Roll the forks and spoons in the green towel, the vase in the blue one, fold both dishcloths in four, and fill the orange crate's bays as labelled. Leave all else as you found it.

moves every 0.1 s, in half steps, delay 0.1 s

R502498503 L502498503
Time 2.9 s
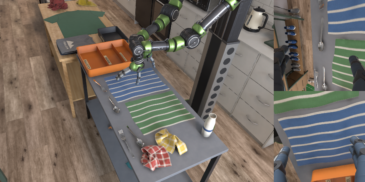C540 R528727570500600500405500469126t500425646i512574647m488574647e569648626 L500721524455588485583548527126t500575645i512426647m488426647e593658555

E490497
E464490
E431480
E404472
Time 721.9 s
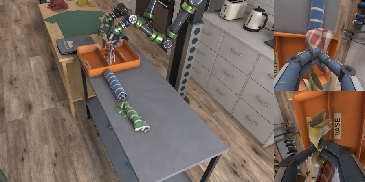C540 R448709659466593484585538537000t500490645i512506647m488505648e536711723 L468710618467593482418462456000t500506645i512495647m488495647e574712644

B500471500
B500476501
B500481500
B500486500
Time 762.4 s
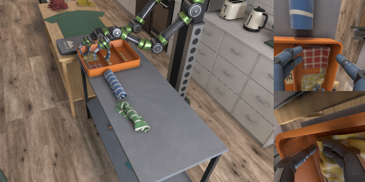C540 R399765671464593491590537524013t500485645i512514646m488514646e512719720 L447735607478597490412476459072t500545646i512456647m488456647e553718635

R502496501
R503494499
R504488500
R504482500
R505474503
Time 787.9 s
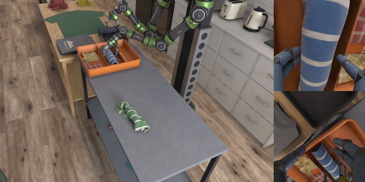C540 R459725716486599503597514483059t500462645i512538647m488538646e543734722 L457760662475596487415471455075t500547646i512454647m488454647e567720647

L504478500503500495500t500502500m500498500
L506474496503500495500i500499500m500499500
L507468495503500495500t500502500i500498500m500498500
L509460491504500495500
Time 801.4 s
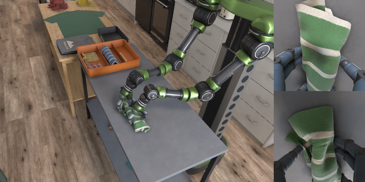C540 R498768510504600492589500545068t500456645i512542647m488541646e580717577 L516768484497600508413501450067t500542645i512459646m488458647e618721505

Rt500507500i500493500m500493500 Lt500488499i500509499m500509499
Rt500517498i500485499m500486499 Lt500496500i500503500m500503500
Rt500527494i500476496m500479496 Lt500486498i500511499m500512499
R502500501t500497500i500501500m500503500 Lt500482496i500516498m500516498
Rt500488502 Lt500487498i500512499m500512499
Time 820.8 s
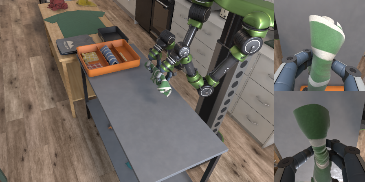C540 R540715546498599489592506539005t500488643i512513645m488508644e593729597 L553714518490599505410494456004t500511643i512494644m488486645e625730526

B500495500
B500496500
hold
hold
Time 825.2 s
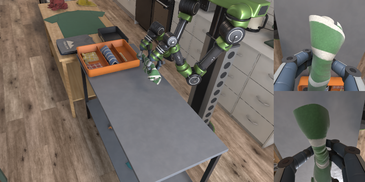C540 R527715575498599489592506539005t500488643i512513645m488508644e579729626 L540714547490599505410494456004t500511643i512494644m488486645e612730555

B500493500
B500494500
B500495500
B500496500
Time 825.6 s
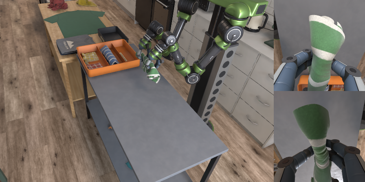C540 R526715578498599489592506539005t500488643i512513645m488508644e578729629 L538714550490599505410494456004t500511643i512494644m488486645e610730558

hold
B500499500
hold
B500498500
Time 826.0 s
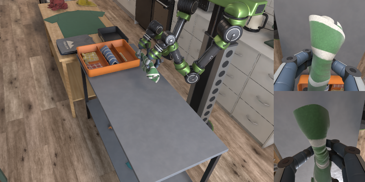C540 R525715579498599489592506539005t500488643i512513645m488508644e578729630 L538714551490599505410494456004t500511643i512494644m488486645e610730559

B500497500
B500495500
B500494500
B500493500
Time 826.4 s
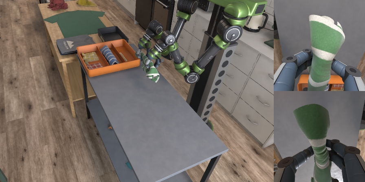C540 R525715579498599489592506539005t500488643i512513645m488508644e577729631 L538714552490599505410494456004t500511643i512494644m488486645e610730560

B500492500
B500491500
B500491500
B500491500
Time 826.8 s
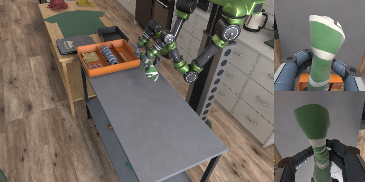C540 R523715583498599489592506539005t500488643i512513645m488508644e576729634 L536714555490599505410494456004t500511643i512494644m488486645e608730563

B500490499
B500489499
B500490500
B500490500
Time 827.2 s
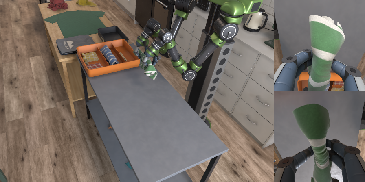C540 R521715587498599489592506539005t500488643i512513645m488508644e574729638 L534714559490599505410494456004t500511643i512494644m488486645e606730567

B500490500
B500491500
B500492500
B500493500
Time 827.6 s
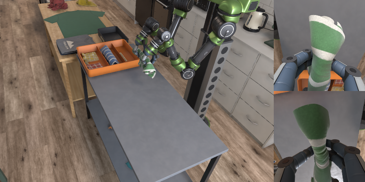C540 R520715591498599489592506539005t500488643i512513645m488508644e572729642 L532714563490599505410494456004t500511643i512494644m488486645e604730571

B500494500
B500495500
B500496500
hold
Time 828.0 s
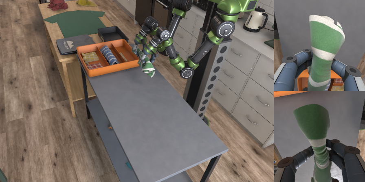C540 R518715593498599489592506539005t500488643i512513645m488508644e571729645 L531714566490599505410494456004t500511643i512494644m488486645e603730573

hold
B500499500
B500498500
B500497500
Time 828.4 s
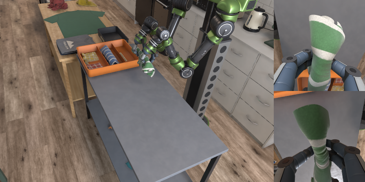C540 R518715594498599489592506539005t500488643i512513645m488508644e571729645 L531714566490599505410494456004t500511643i512494644m488486645e603730574

B500495500
B500494500
B500493500
B500492500
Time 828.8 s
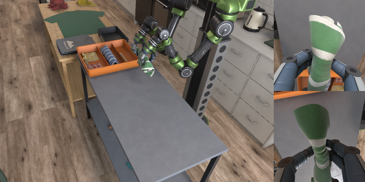C540 R517715596498599489592506539005t500488643i512513645m488508644e570729647 L530714568490599505410494456004t500511643i512494644m488486645e602730576

B500491500
B500491500
B501490499
B501490499
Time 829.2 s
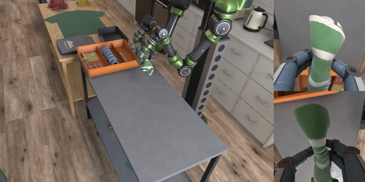C540 R516715599498599489592506539005t500488643i512513645m488508644e568729650 L529714572490599505410494456004t500511643i512494644m488486645e601730579

B500490500
B499490500
B500490500
B500490500
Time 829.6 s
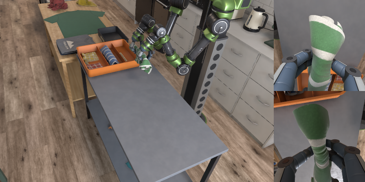C540 R514715603498599489592506539005t500488643i512513645m488508644e566729655 L526715576491599505410494456004t500511643i512494644m488486645e599730583

B500491500
B500492500
B500493500
B500494500
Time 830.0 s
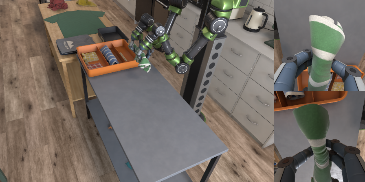C540 R512715607498599489592506539005t500488643i512513645m488508644e565729658 L525714580490599505410494456004t500511643i512494644m488486645e597730587

B500495500
B500496500
hold
hold
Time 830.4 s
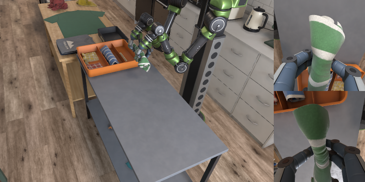C540 R511715609498599489592506539005t500488643i512513645m488508644e564729660 L524714582490599505410494456004t500511643i512494644m488486645e596730589

B500499500
B500498500
B500497500
B500495500
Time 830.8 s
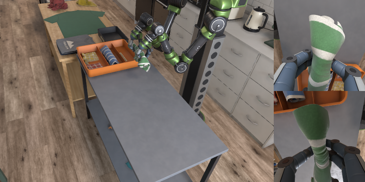C540 R511715609498599489592506539005t500488643i512513645m488508644e564729661 L524714582490599505410494456004t500511643i512494644m488486645e596730590

B500494500
B500493500
B500492500
B500491500
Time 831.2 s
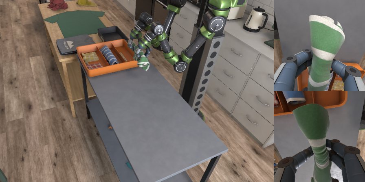C540 R510715612498599489592506539005t500488643i512513645m488508644e563729663 L523714584490599505410494456004t500511643i512494644m488486645e595730592

B500491499
B500491499
B500490500
B500489500
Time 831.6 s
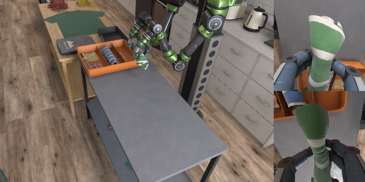C540 R508715616498599489592506539005t500488643i512513645m488508644e561729667 L521714588490599505410494457004t500511643i512494644m488486645e593730595

B501490500
B501490500
B500490500
B500491500
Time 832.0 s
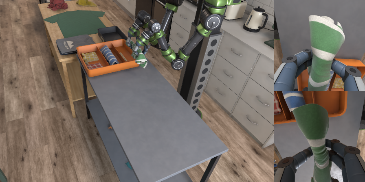C540 R506715620498599489592506539005t500488643i512513645m488508644e559729671 L519714592490599505410494457004t500511643i512494644m488486645e591730599

B500492500
B500493500
B500494500
B500495500
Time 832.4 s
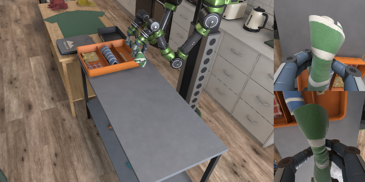C540 R505715623498599489592506539005t500488643i512513645m488508644e557729674 L517714596490599505410494457004t500511643i512494644m488486645e590730603

B500496500
hold
B500499500
hold
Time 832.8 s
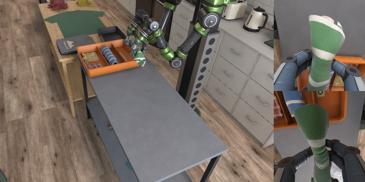C540 R504715625498599489592506539005t500488643i512513645m488508644e557729676 L517714597490599505410494457004t500511643i512494644m488487645e589730604

B500498500
B500497500
B500495500
B500494500
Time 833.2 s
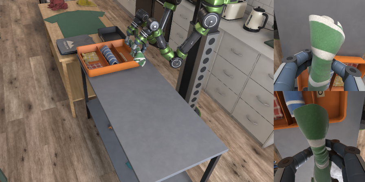C540 R504715625498599489592506539005t500488643i512513645m488508644e556729676 L517714597490599505410494457004t500511643i512494644m488487645e589730605

B500493500
B500492500
B500491499
B500491499
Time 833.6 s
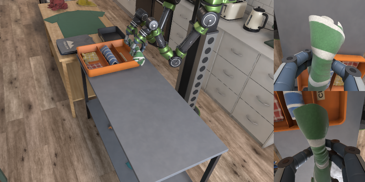C540 R503715628498599489592506539005t500488643i512513645m488508644e555729679 L515714600490599505410494457004t500511643i512494644m488487645e587730608

B500491500
B500490500
B500489500
B500490500
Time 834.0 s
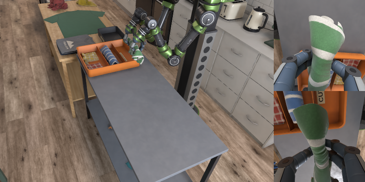C540 R501715632498599489592506539005t500488643i512513645m488508644e554729683 L513714604490599505410494457004t500511643i512494644m488486645e586730612

B500490500
B500491500
B500491500
B500492500
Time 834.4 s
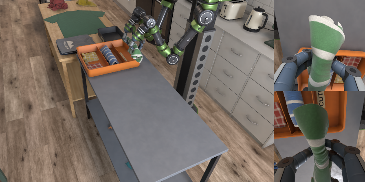C540 R499715636498599489592506539005t500488643i512513645m488508644e552729687 L512714609490599505410494457004t500511643i512494644m488487645e584730616

B500493500
B500494500
B500495500
B500496500
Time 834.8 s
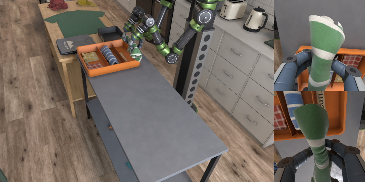C540 R498715639498599489592506539005t500488643i512513645m488508644e550729690 L510714611490599505410494457004t500511643i512494644m488487645e583730619

hold
hold
B500499500
B500498500
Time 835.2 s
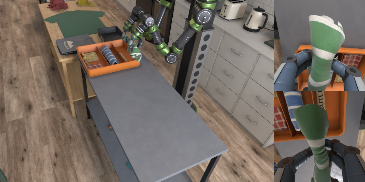C540 R497715640498599489592506539005t500488643i512513645m488508644e550729691 L510714613490599505410494457004t500511643i512494644m488487645e582730620

B500497500
B500495500
B500494500
B500493500
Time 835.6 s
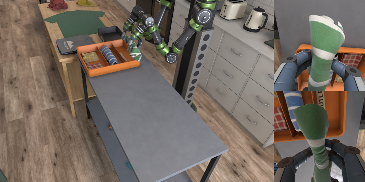C540 R497715641498599489592506539005t500488643i512513645m488508644e549729692 L509714613490599505410494457004t500511643i512494644m488487645e582730621

B500492499
B500491500
B500491500
B500490500
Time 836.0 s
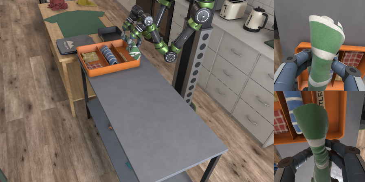C540 R495715644498599489592506538005t500488643i512513645m488508644e548729695 L508714617490599505410494457004t500511643i512494644m488487645e580730624

B500490500
B500490500
B500490499
B500490500
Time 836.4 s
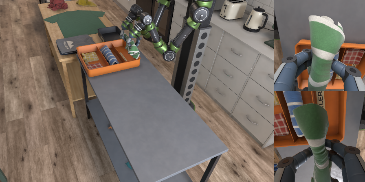C540 R494715648498599489592506539005t500488643i512513645m488508644e546729699 L506714621490599505410494457004t500511643i512494644m488487645e578730628

B500490500
B500491500
B500492500
B500493500
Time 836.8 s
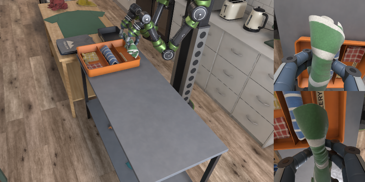C540 R492715653498599489592506538005t500488643i512513645m488508644e545729703 L504714625490599505410494457004t500511643i512494644m488487645e577730632

B500494500
B500495500
B500497500
B500498500
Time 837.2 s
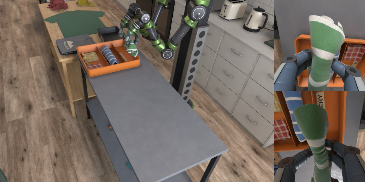C540 R491715655498599489592506538005t500488643i512513645m488508644e543729706 L503714627490599505410494457004t500511643i512494644m488487645e575730635

hold
B500499500
B500498500
B500496500
